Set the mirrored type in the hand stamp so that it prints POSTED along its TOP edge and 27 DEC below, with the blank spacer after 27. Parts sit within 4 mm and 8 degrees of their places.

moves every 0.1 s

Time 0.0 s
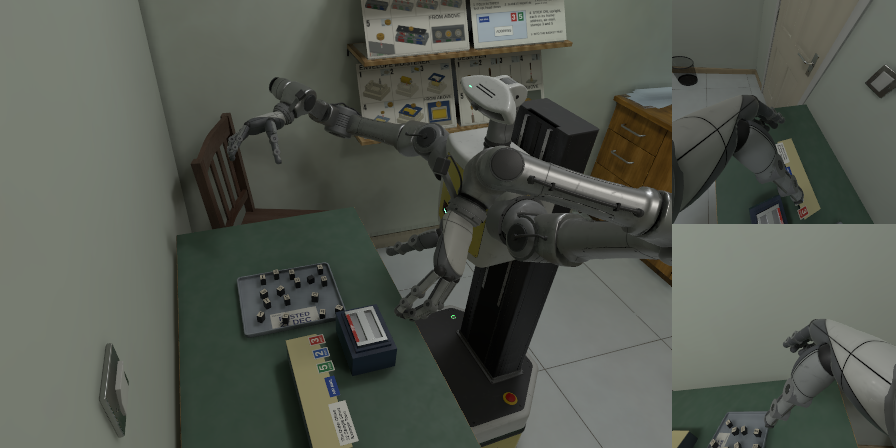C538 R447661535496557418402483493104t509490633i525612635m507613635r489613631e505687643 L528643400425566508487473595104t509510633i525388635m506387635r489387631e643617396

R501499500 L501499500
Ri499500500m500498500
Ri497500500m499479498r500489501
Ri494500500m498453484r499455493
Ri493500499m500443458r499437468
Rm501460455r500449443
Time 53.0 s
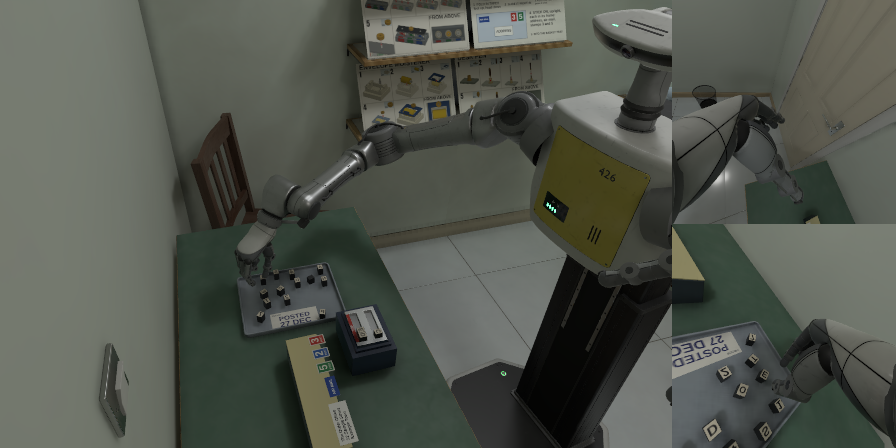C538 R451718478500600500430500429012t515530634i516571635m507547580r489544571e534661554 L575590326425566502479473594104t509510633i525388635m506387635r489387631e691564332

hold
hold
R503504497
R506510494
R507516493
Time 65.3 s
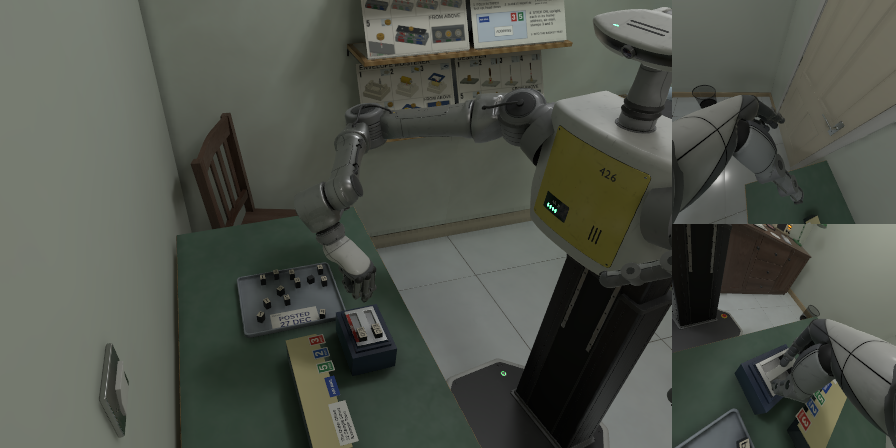C538 R513700448501600502569501428013t515530634i516572636m507547580r489543571e522641544 L575590326425566503480473594104t509510633i525388635m506387635r489387631e691564332

R490502516500538498500
R490503516500538498500e516493533
R491502516500537497500
R491502515500537497500
R491503515500538496500
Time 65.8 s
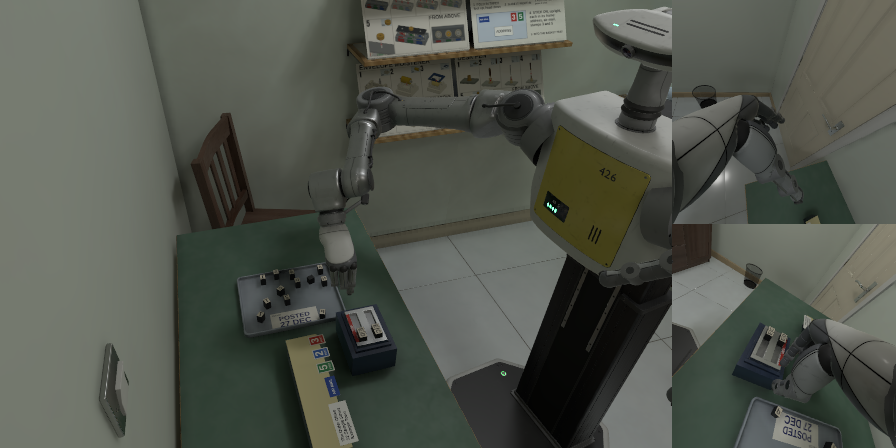C538 R507701455508600501510500400013t515530634i516572636m507547580r489543571e530638561 L575590326425566502479473594104t509510633i525388635m506387635r489387631e691564332

R491504515499538496500
R491504515498538495500
R492504515498537495500
R492504515497537495500
R492505515496537495500
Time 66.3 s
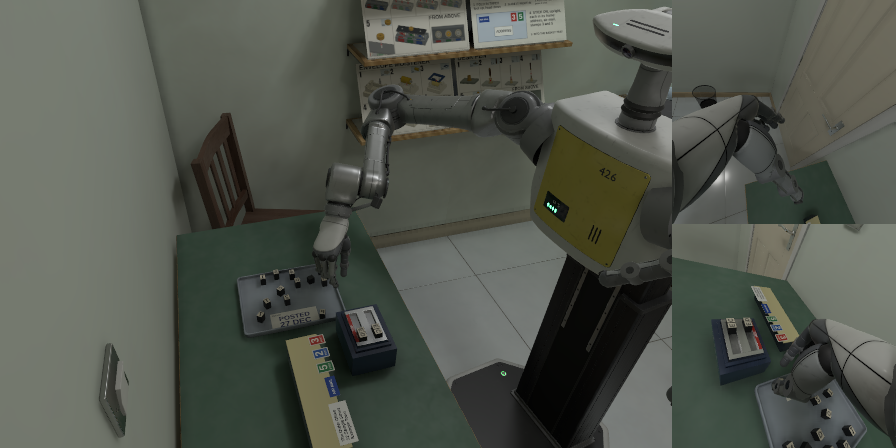C538 R503702462515599492452501412013t515530634i516572636m507547580r489543571e539643571 L575590326425566502479473594104t509510633i525388635m506387635r489387631e691563332

R493505516494537495500
R493506516493537495500
R493506515493537496500
R493507515492537497500
R493507515491538498500
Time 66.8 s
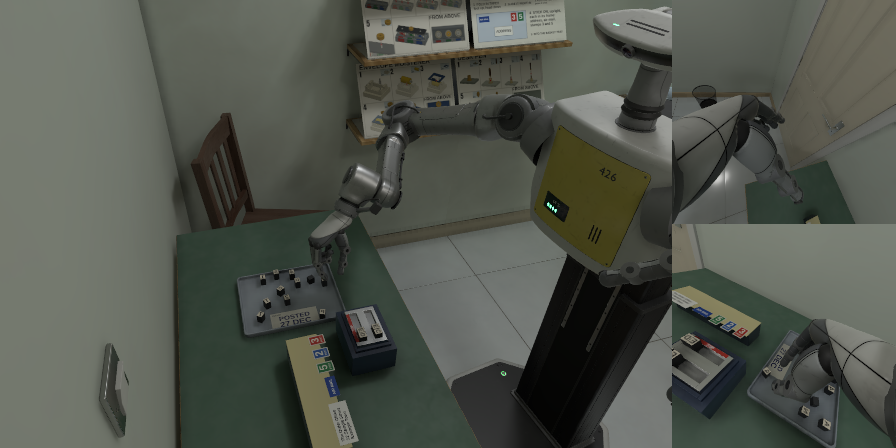C538 R498705469511594469406500466013t515530634i516572636m507547580r489543571e551658576 L575590326425566502479473594104t509510633i525388635m506387635r489387631e691563332

R494508516490537499500
R495509515490537500500
R495509515490537501500
R495510515489537503500e527548479
R495511515490537505500e527547474
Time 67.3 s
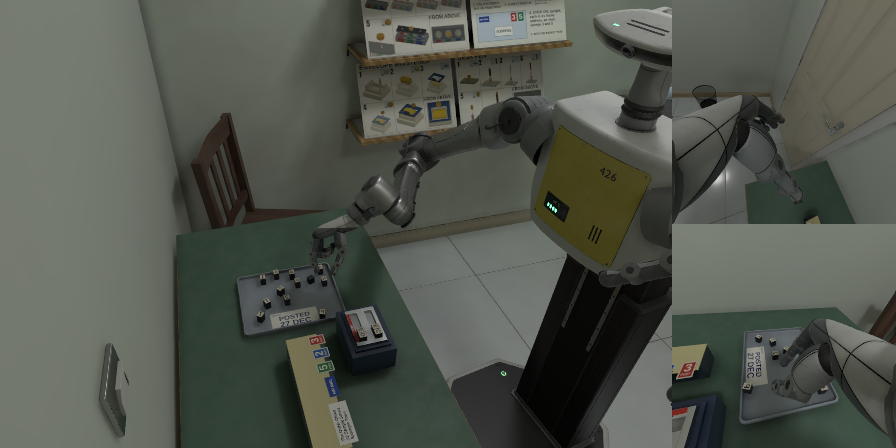C538 R494708476486586452404501530013t515530634i516572636m507547580r489543571e565680572 L575590326425566502479473594104t509510633i525388635m506387635r489387631e691563332

R496512514490537506500e527547467
R496513513491537507500e526545462
R495515513491536509500e523541458
R495517512493535510500e520536457
R495517512494532509500e515530458
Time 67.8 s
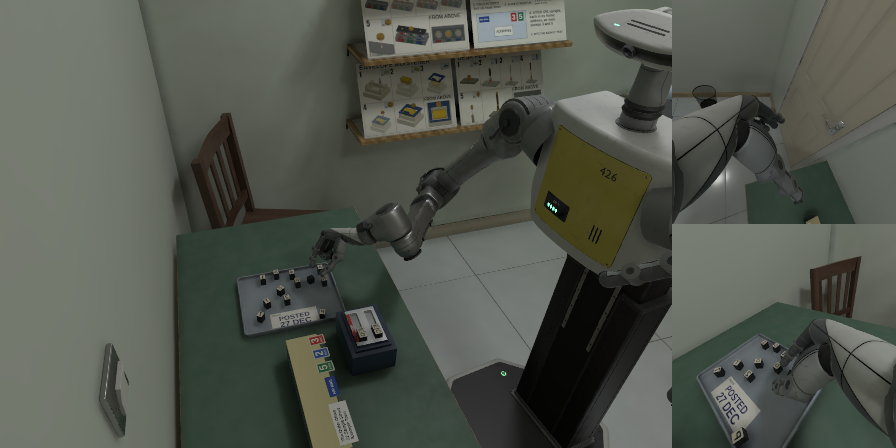C538 R489715484446574459440500580013t515530634i516572636m507547580r489543571e578701554 L575590326425566502479473594104t509510633i525388635m506387635r489387631e691563332

R495516510496527508500e510522463
R496515509498521507500e506515471
R496514508499514505500e504508482
R497512507499507502500
R498507504
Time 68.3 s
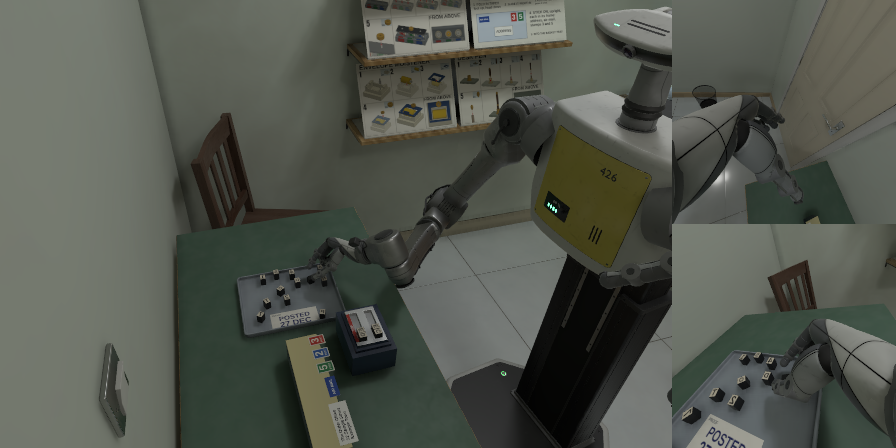C538 R486722489429566476468500595013t515530634i516572636m507547580r489543571e582708543 L575590326425566502479473594104t509510633i525388635m506387635r489387631e691563332

R500502502500501500500
hold
hold
R490499499t500501500i500498499
R481500497t500504499i500494498
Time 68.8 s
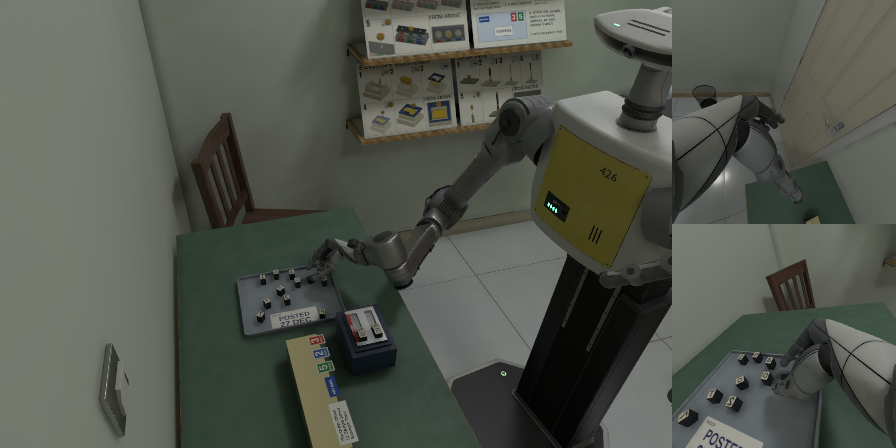C538 R484722489428566477469500595012t515531634i516571636m507547580r489543571e581708542 L575590326425566502479473594104t509510633i525388635m506387635r489387631e691563332

R477505496t500501500i500498500
R480510497t500502500i500498500e486497493
R488512499t500507499i501494499m500500498r500501498e491498497
R496511500t500499500i500501500m499500500r500501500
Rr500500501
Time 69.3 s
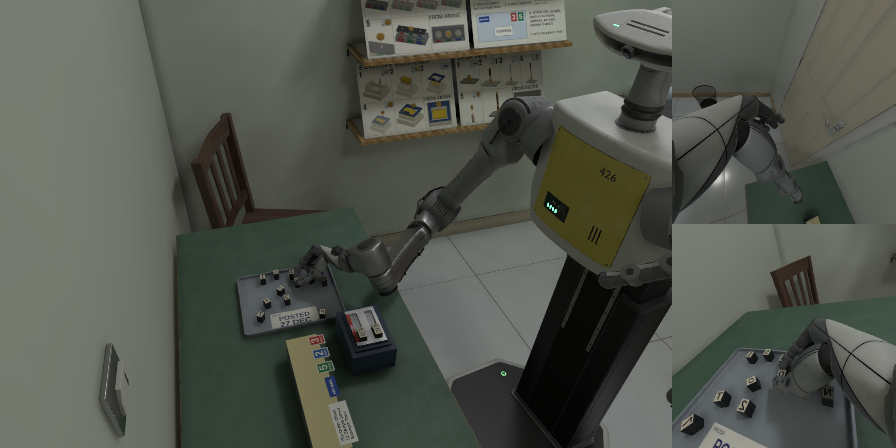C538 R476727487428566477469500595005t516535634i517565634m507547579r489544570e576707539 L575590326425566502479473594104t509510633i525388635m506387635r489387631e691563332

R501502501t499496501i499505501
Rm500500501
R500500501t501503500i500498500
Rt501506500i500496500
Ri500496500
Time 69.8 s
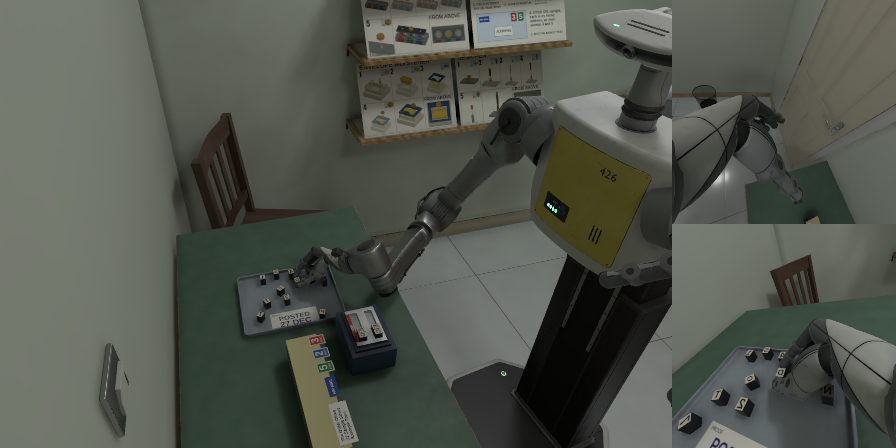C538 R476728487428566477469500595007t516534634i517567635m506547581r489543572e576707539 L575590326425566502479473594104t509510633i525388635m506387635r489387631e691563332

Rt500504500i500496500
Rt500502499i500497499
Rt500508497i501492497m500500497r500500498
Rt501513496i502487496r500500497
Rt501514496i502487496m500500496r500500497
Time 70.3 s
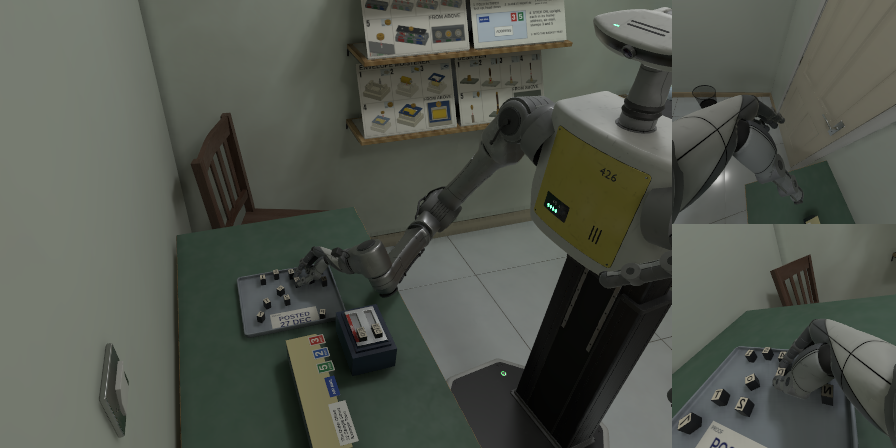C538 R476728487428566477469500595003t516536634i517565635m507547578r489544569e576707539 L575590326425566502479473594104t509510633i525388635m506387635r489387631e691563332

Rt501514496m500500497r500500497
Rt501514496m500500497r500500497
Rt501514496m500500497r500500497
Rt501514496m500500497r500500497
Rt501514496m500500497r500501497
R501493501t501514496m500500497r500501497
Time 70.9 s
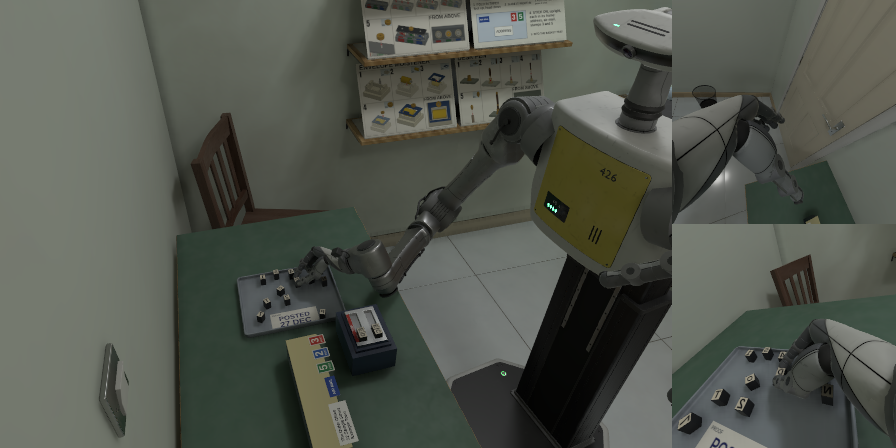C538 R476728487428566477469500595003t516537634i517565635m507548573r489544564e576707539 L575590326425566502479473594104t509510633i525388635m506387635r489387631e691563332

R501482501t501514496m500500497r500501497
R503468498500496500500t501514495m500500497r500501498e493495507
R508457493501488501500t501514495m500500497e492490518
R515455486501479501500t501513495m500501498r500502499e496487528
R523461478501472500500t501513496e500485533
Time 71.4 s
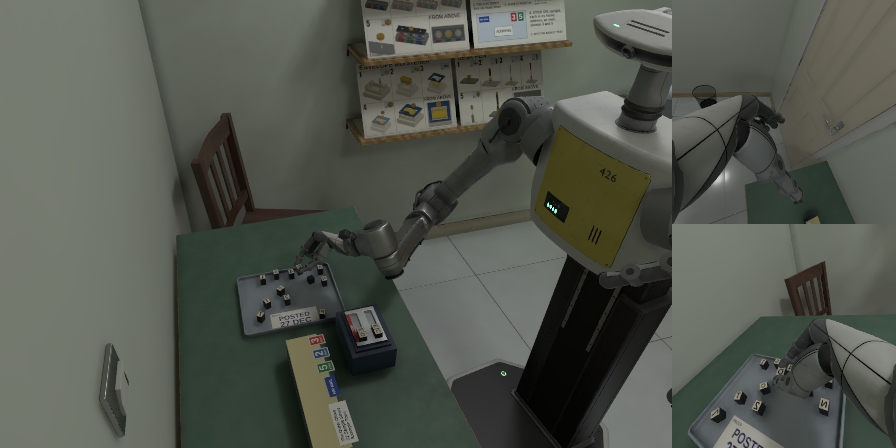C538 R479712484432566467455499589003t516537634i517565635m507548568r489546561e574704545 L575590326425566502479473594104t509510633i525388635m506387635r489387631e691563332

R529470471501467500500t501513496e501482537
R532478467500463501500t501513496e501478540
R533486465500461501500t501513496e500475541
R533491464500460501500t501513496e496471539
R534495464500460501500t500513496e491468534
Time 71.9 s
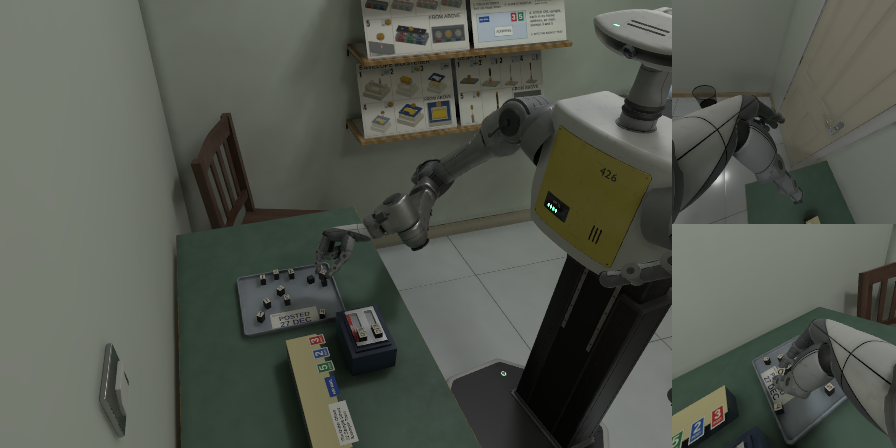C538 R496702465464566434411497546004t516537634i517565635m507549568r489547560e573693563 L575590326425566502479473594104t509510633i525388635m506387635r489387631e691563332

R534496462499461501500t500513496e484467528
R535498461499463500500t500513496e478469518
R535501462499466500500t500513496e476474509
R532503465499472500500t500513496e477482500
R528505469499478500500t500513496e480490494
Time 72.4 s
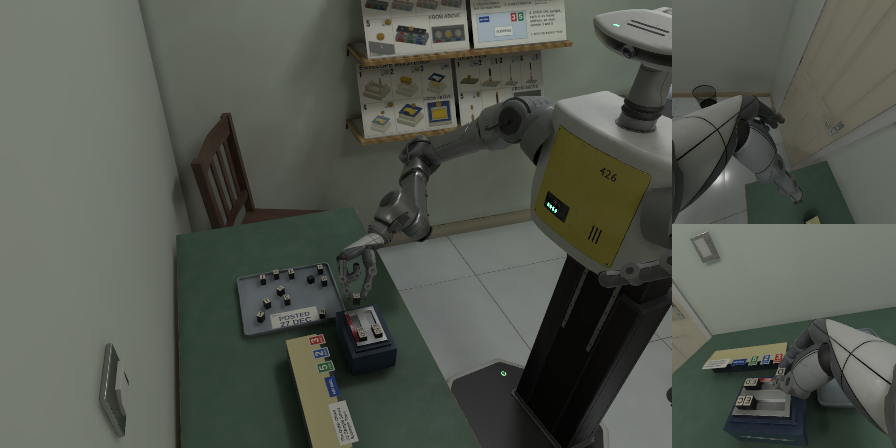C538 R513701447503566425400495492004t516537634i517565635m507549568r489547560e563680570 L575590326425566502479473594104t509510633i525388635m506387635r489387631e691563332

R522505475499486500500t500513496e486498490
R517505482500493500500t500513496
R511504490t500513496
R505502496t500513496
Rt500513496
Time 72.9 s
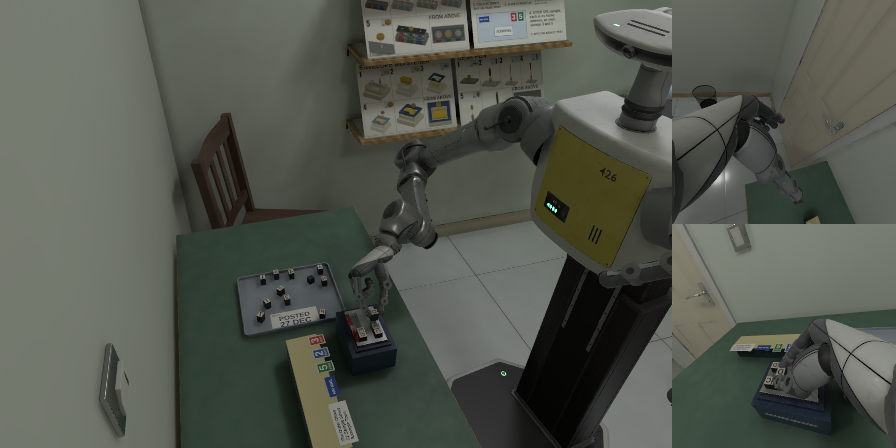C538 R523704437515566427403495475004t516537634i517565635m507549568r489547560e560682566 L575590326425566502479473594104t509510633i525388635m506387635r489387631e691563332

R501500500t500513496
Rt500513496
R501500501499500502500t500513496
R502502501498500504500t500513496i502487495
R503505501498500506500t500513496
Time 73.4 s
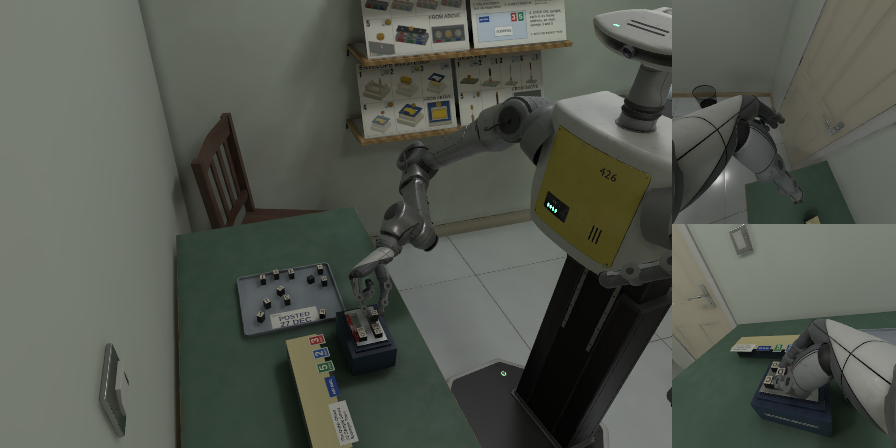C538 R523704437514566426403492475004t516537634i517565635m507549568r489547560e562683566 L575590326425566502479473594104t509510633i525388635m506387635r489387631e691563332

R503506501498500506500t500513496
R502505501499500505500t500513496i502487496
R502505500499500503500t500513496
R502505499t500513496
R502505500499501501500t500513496
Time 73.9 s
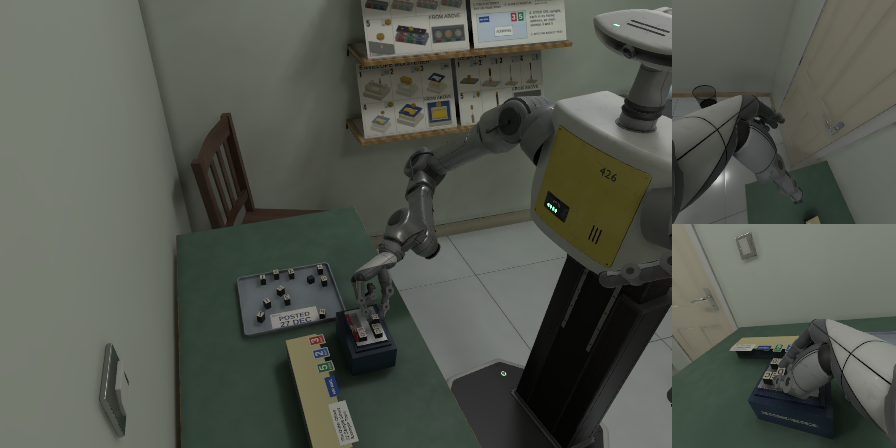C538 R523707437509565425404485475004t516537634i517565635m507549568r489547560e568688565 L575590326425566502479473594104t509510633i525388635m506387635r489387631e691563332

Rt500513496
R501501501t500513496
R501500501t500513496
R502500501t500513496
R502500501500500498500t500513496
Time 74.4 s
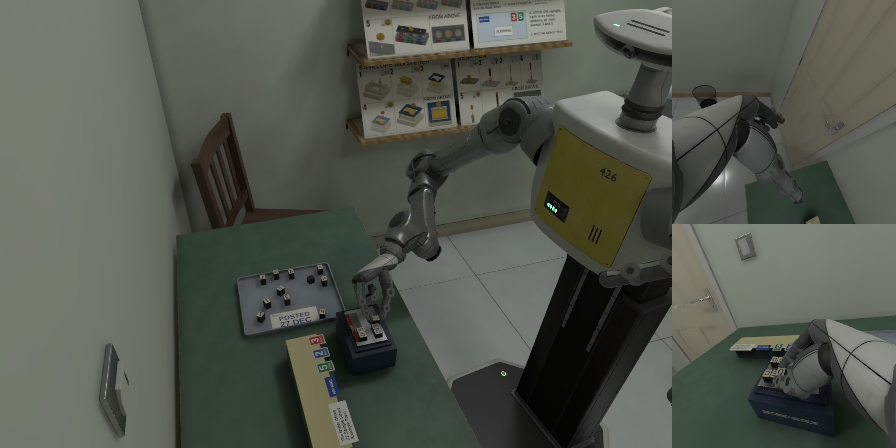C538 R524708437508565424404484476004t516537634i517565635m507549568r489547560e570689565 L575590326425566502479473594104t509510633i525388635m506387635r489387631e691563332

R500501501501500495500t500513496
R498503500502499492500t500513496
R497504500503499491500t500513496
R498504500503500492500t500513496
R498502501502500495500t500513496
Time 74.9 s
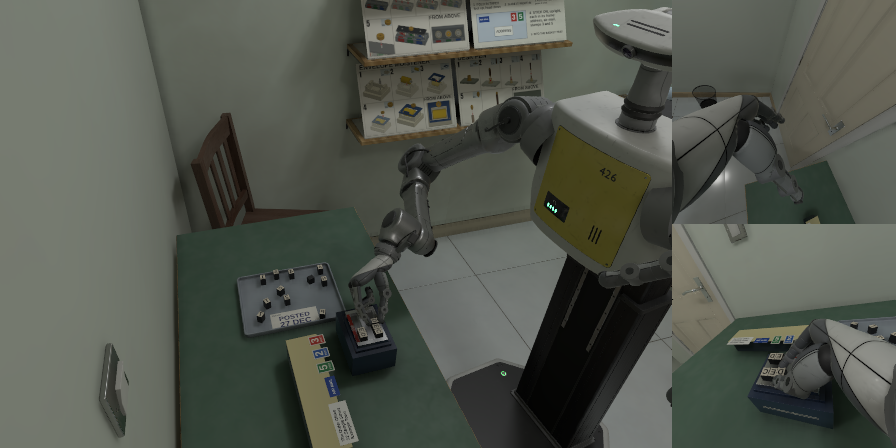C538 R523710437517566426403497475004t516537634i517565635m507549568r489547560e563685565 L575590326425566502479473594104t509510633i525388635m506387635r489387631e691563332

R500502501501500497500t500513496
R500501501t500513496
Rt500513496
Rt500513496
Rt500513496
Rt500507498i501493498
Rt500501500i500499500
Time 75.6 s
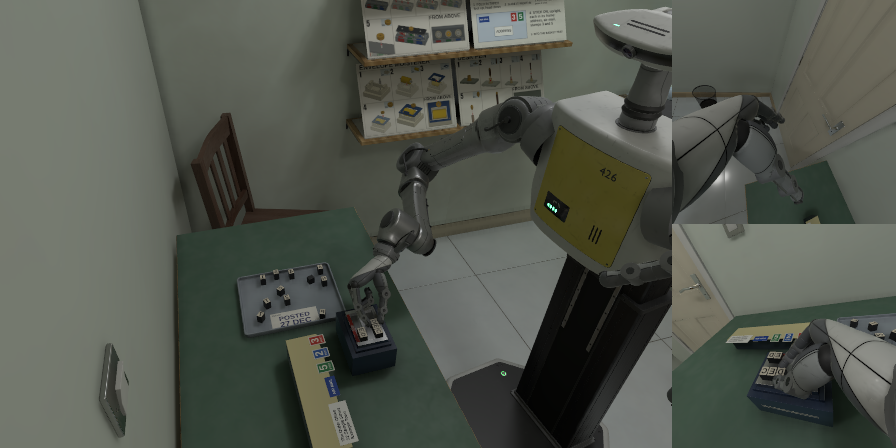C538 R523711437519566427403500475004t516537634i517565635m507549568r489547560e562684565 L575590326425566502479473594104t509510633i525388635m506387635r489387631e691563332

Rt500499500i500501500
hold
Rt500499500i500501500
Ri500501500
Rt500497500i500503500
hold
Rm500499502r500499502
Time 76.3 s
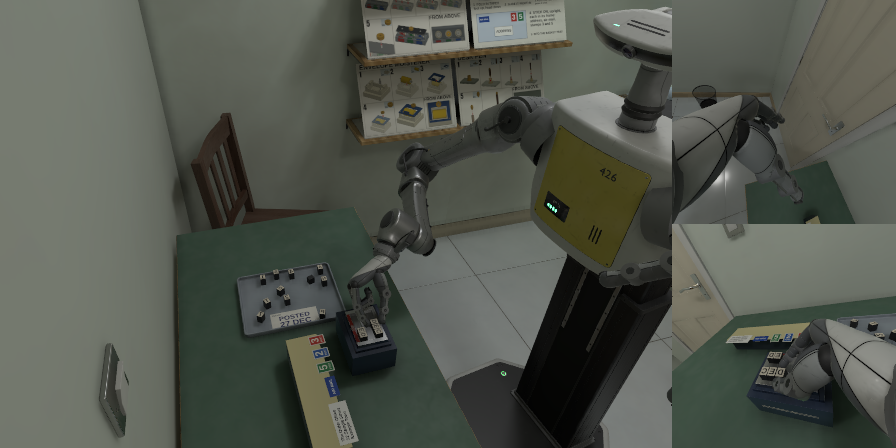C538 R523711437519566427403500475009t516533634i517568635m507549568r489547560e562684565 L575590326425566502479473594104t509510633i525388635m506387635r489387631e691563332

Rt500499500m500501504r500498505
Rt500499500m500500505r500499506
R501498501m500499504r500499506
R501495501i499500500m500497506r500499505
R500489500m500498505r500498504
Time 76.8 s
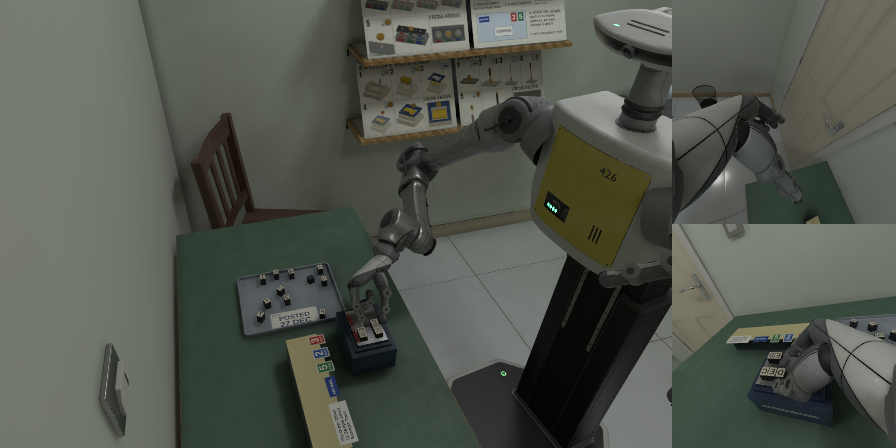C538 R523710437519566427403500475011t515531634i517570636m507547575r489545569e562684565 L575590326425566502479473594104t509510633i525388635m506387635r489387631e691563332

R499482503501500500500t500499500i500501500m500499504e487486503
R496474507502499500500i500501500m500500502e482476508
R488475518505498501500m500501502r500500501e478462516
R478481531510496503500e475446523
R472489540514494504500e476436525
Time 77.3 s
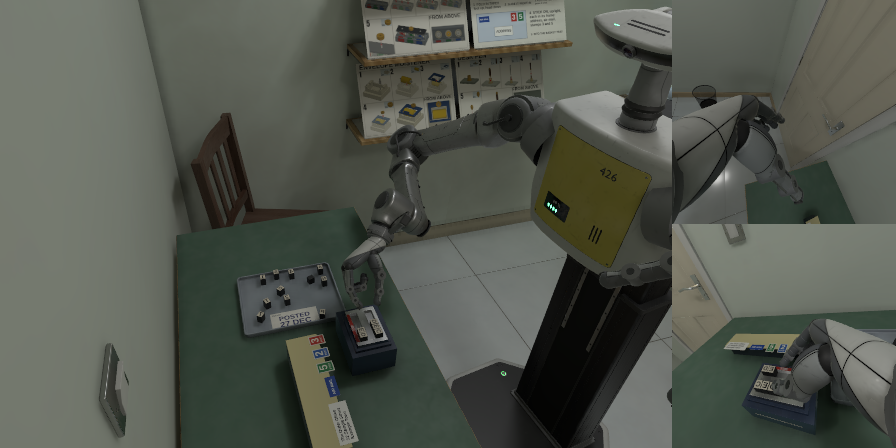C538 R518701444519572433404500473012t515530634i516571636m507547579r489543571e553669571 L575590326425566502479473594104t509510633i525388635m506387635r489387631e691563332

R470494541516493505500e480435521
R471498539517493506500e484441515
R474501536517493506500
R476503535517493507500
R476505534518493507500
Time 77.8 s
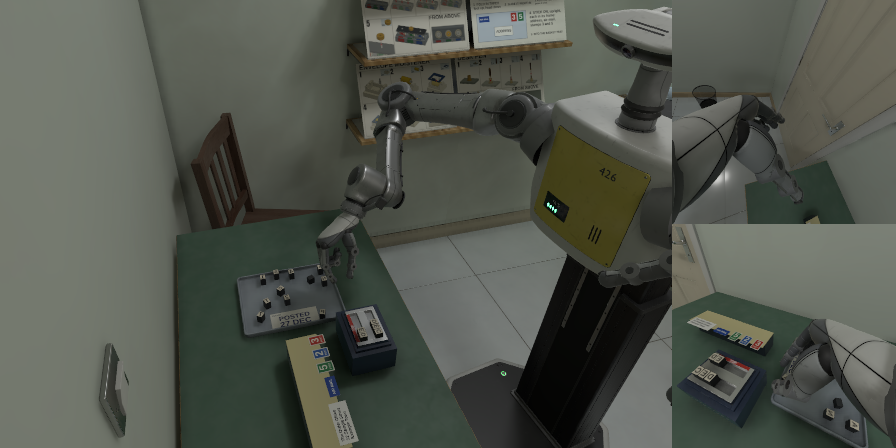C538 R504701462518588456407500462012t515530634i516571636m507547580r489543571e546641578 L575590326425566502479473594104t509510633i525388635m506387635r489387631e691563332

R476507533517493508500
R476509533517493508500
R476514534517493508500
R475519536516494509500
R478523533514494508500
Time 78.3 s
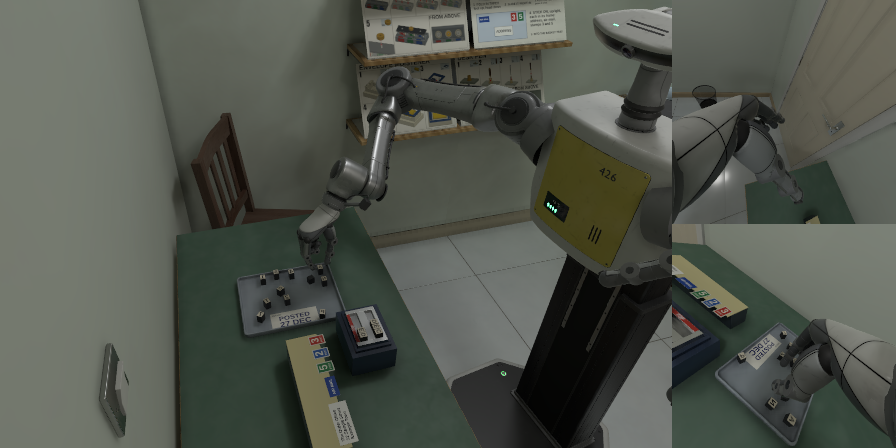C538 R489708483507599488413500450012t515530634i516571636m507547580r489543571e544633579 L575590326425566502479473594104t509510633i525388635m506387635r489387631e691563332

R482524528511495506500
R486522521507497505500
R491519515504499503500e499506498
R495512509e499505498
R498504504e499501499
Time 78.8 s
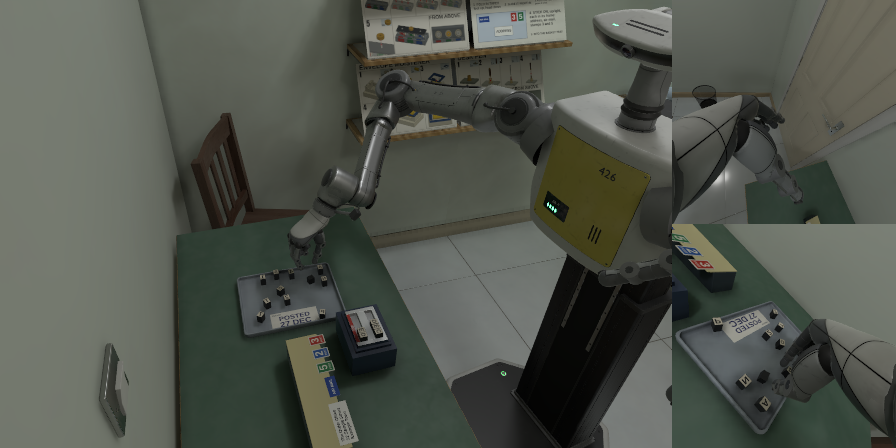C538 R482718493501600500416500446012t515530634i516571636m507547580r489543571e544635579 L575590326425566502479473594104t509510633i525388635m506387635r489387631e691563332

Re499501499
hold
hold
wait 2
R501499499
hold
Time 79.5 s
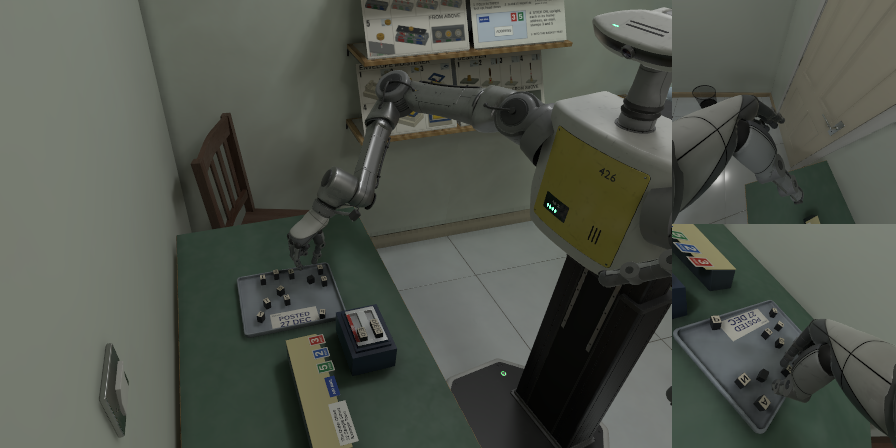C538 R482719493500600500416500446012t515530634i516571636m507547580r489543571e544635579 L575590326425566502479473594104t509510633i525388635m506387635r489387631e691564332

hold
hold
R503505496500498500500
R506512492500497500500
R506517492
R504518495500498501500
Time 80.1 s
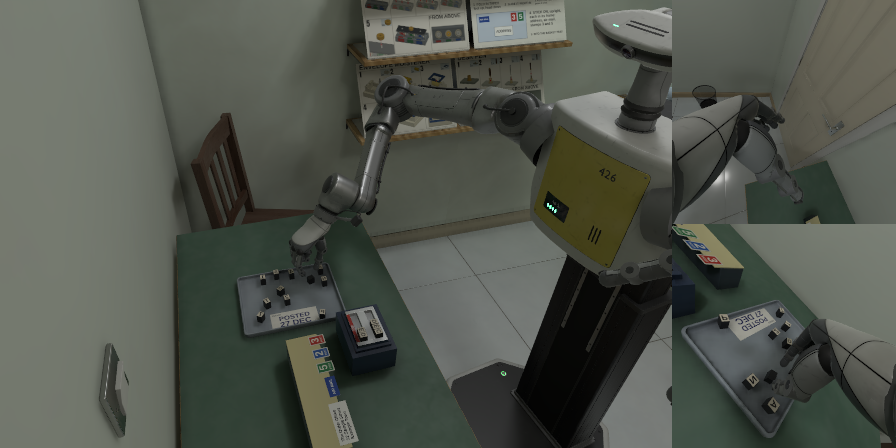C538 R483722491501600500417500444012t515530634i516571636m507547580r489543571e544639577 L575590326425566502479473594104t509510633i525388635m506387635r489387631e691564332

R502515498
R501511500
hold
R501501500
hold
Rt500503500i500496500
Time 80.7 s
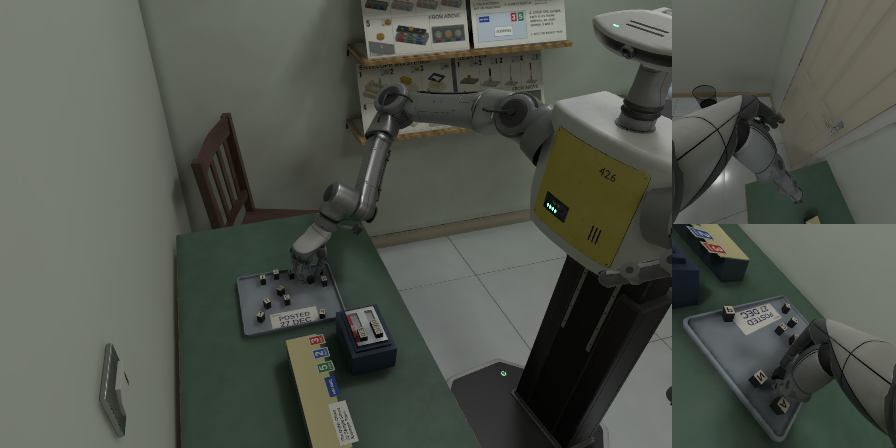C538 R483728490500600500418500443012t515530634i516571636m507547580r489543571e544643576 L575590326425566502479473594104t509510633i525388635m506387635r489387631e691564332

Rt501505500i500494500
hold
Rt501504500i501494500
Rt501504500i501494500
Rt500503499i501495498
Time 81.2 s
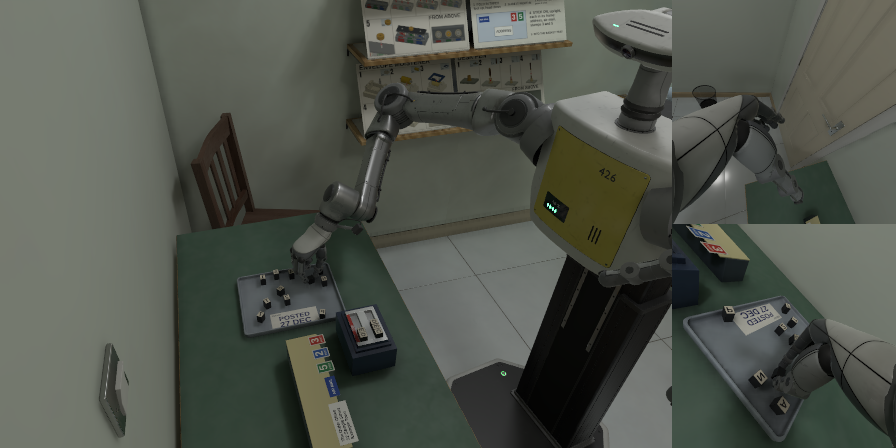C538 R483728490500600500418500443005t516535635i517565636m507547580r489543571e544643576 L575590326425566502479473594104t509510633i525388635m506387635r489387631e691564332

Rt500509497i501491496m500500498r500500497
Rt501514495i502487495m500500496
Rt501515495r500500497
Rt501514496i502487496m500500497r500500497
Rt501513496m500500497r500500497
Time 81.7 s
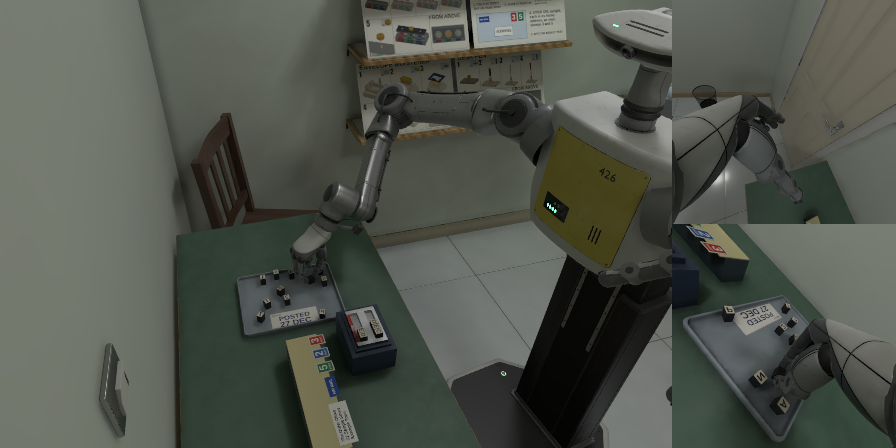C538 R483728490500600500418500443003t516536634i517564635m507547576r489543568e544643576 L575590326425566502479473594104t509510633i525388635m506387635r489387631e691564332

Rt501513496i502486495m500500497r500500497
Rt501513496m500500497r500501497
R501493500t501513496m500500497r500501497
R501483500t501513496m500500497r500501497
R502470497500501500500t501513496m500500497
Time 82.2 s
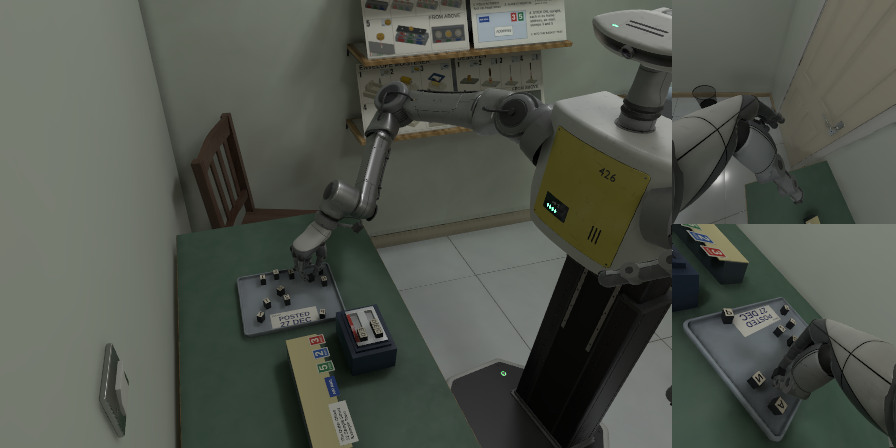C538 R483726490500600500418500443003t516536634i517564635m507547571r489544563e544641577 L575590326425566502479473594104t509510633i525388635m506387635r489387631e691564332

R506459493500503500500t501513496m500501497r500501498
R512456485500504500500t501513496
R519460476500506500500t501513496r500502499
R525468468500507501500t501513496e488500488
R529477462500508501500t501513496
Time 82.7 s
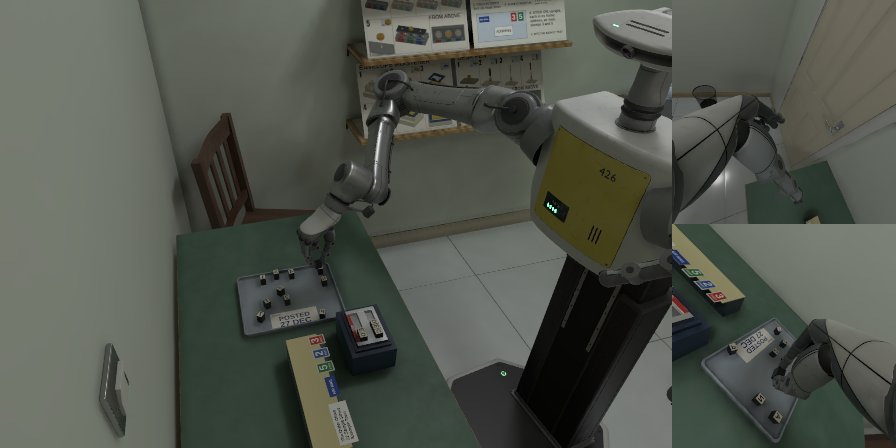C538 R490706481499600499413498450004t516536634i517564635m507548568r489547560e542634576 L575590326425566502479473594104t509510633i525388635m506387635r489387631e691563332

R531484459499508501500t501513496
R532490458499508501500t501513496
R533493457500508501500t501513496
R533496456500508501500t501513496e477532454
R533500457500508501500t501513496
